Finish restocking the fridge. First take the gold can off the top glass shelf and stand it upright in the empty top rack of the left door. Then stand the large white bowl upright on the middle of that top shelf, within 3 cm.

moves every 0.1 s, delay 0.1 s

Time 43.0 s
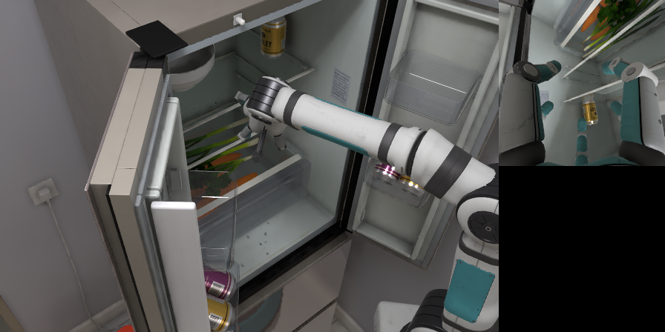C547 R512689467503572569457438566109t500437647i558481647m537550647r463550647l442481647e591645362

R500493519503489486500
R500493520503489486500
R500493520503489486500
R500493519502489486500
R500494519502490486500
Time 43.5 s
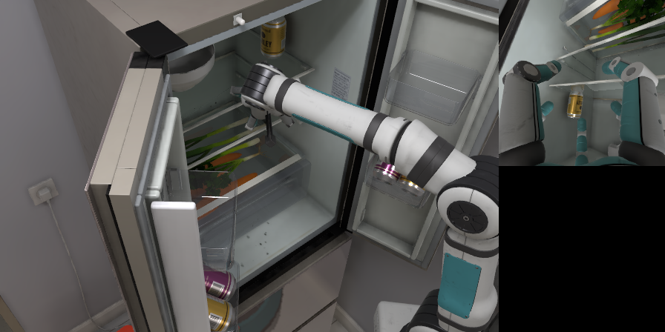C547 R512685478507568573428452551109t500437647i558481647m537550647r463550647l442481647e585645367

R500494520502490485500
R499494520502490485500
R499494520502490485500
R500493520502490485500
R500493520502490485500
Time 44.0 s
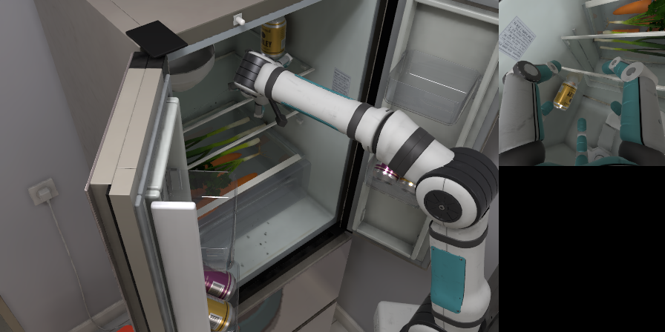C547 R511682490511563577409475534109t500437647i558481647m537550647r463550647l442481647e579647373

R499494520501491485500
R499494520501491485500
R499495520501491485500
R500495520501491484500
R500494519501492484500
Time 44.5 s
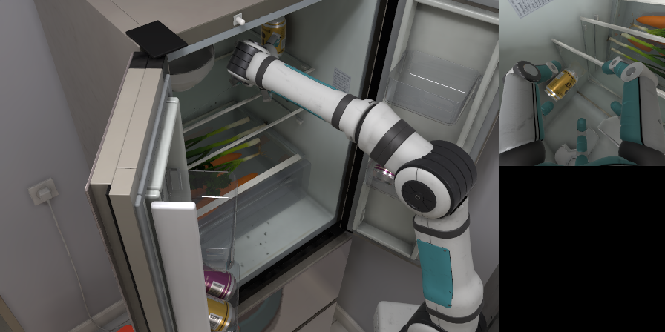C547 R510679501516558580401504516109t500437647i558481647m537550647r463550647l442481647e573650380

R499494518500492486500
R499496516500493488500
R500496513500495490500
R501496508501497493500
hold
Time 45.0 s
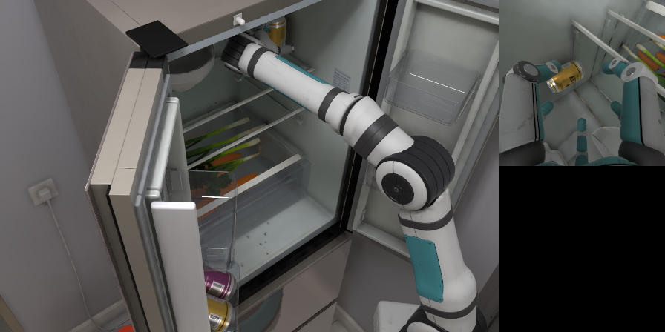C547 R509677510519555582404526505109t500437647i558481647m537550647r463550647l442481647e568654386

R502499499
hold
hold
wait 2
R502498499
hold
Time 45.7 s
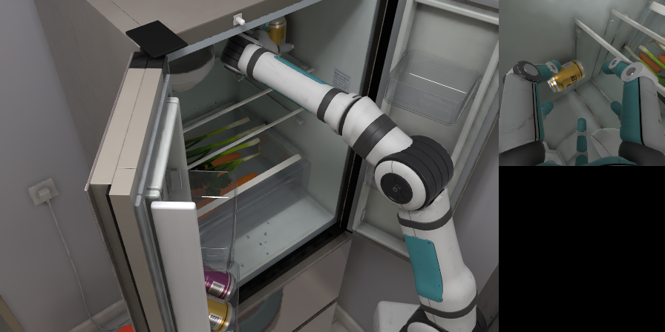C547 R509677510519554582404526505109t500437647i558481647m537550647r463550647l442481647e569653386

hold
Rt500503500i504499500m502503500r501499500l502501500
Rt500518500i507498501m504506501l508502500
Ri507498501
Rt500512499i506498501m504505501
Ri506498500m504505500
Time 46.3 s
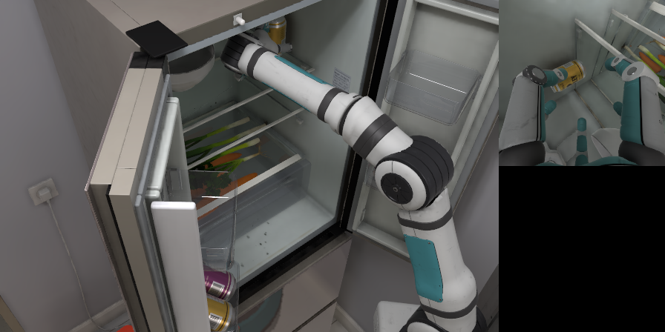C547 R510677510519554582404526505102t500454647i566479648m541556648r464550647l448483647e569653386

Ri506498500m504505500
Ri506498500m504505500
Ri505498500m503504500
Ri505498500m503504500
Ri505498500m503504500
Ri505498500m503504500
Ri505498499m503504499
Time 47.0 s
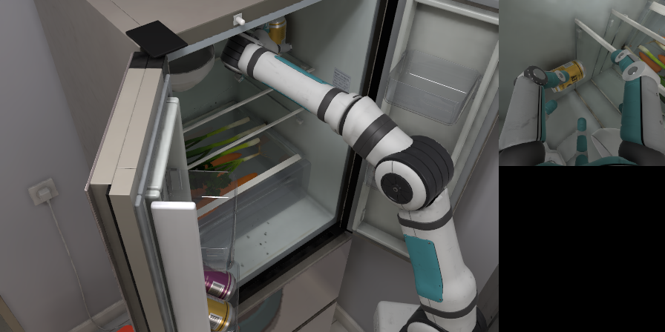C547 R510677510519554582404526505110t500455646i579474648m549567648r464550647l449483647e569653386

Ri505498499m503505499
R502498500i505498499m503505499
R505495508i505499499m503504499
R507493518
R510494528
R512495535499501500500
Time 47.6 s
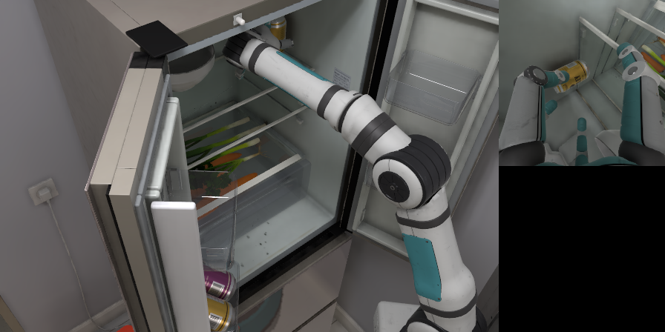C547 R511675515519554582404526505114t500455646i586472647m553573647r464550647l449483647e567656391

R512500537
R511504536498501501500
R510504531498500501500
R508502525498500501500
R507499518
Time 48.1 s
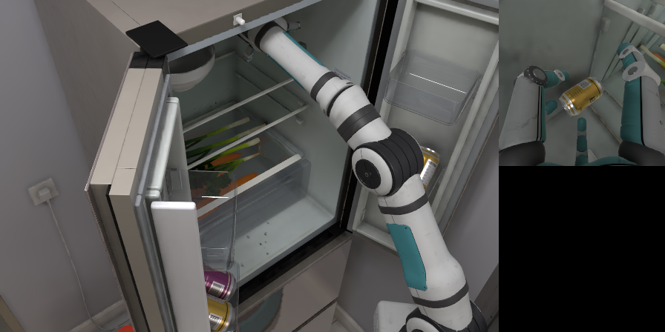C547 R517676535520558579403525505114t500455646i586472647m553573647r464550647l449483647e562667406

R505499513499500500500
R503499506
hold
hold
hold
